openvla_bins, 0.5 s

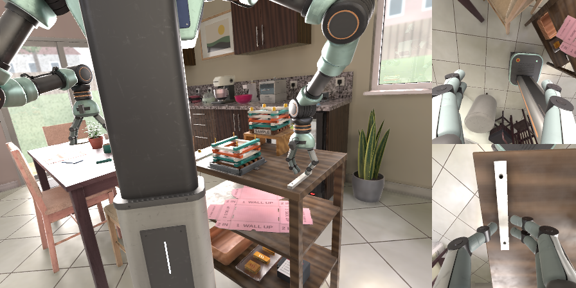R 323 98 877, 9 96 26, -72 -12 68, 22, tips 0 -20 145, 12 19 147, -12 18 146. L -469 -20 891, 9 96 25, 99 -11 6, 126, tips 0 75 145, 12 -74 147, -12 -74 147. Base. Camera 385, -9 -96 -26

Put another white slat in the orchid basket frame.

129 140 131 128 128 128 23 128 132 128 128 124 128 128 124 128 128 128 128 128 128 128 255 128 128 128 128 128 128 128 128 128 128 128 128
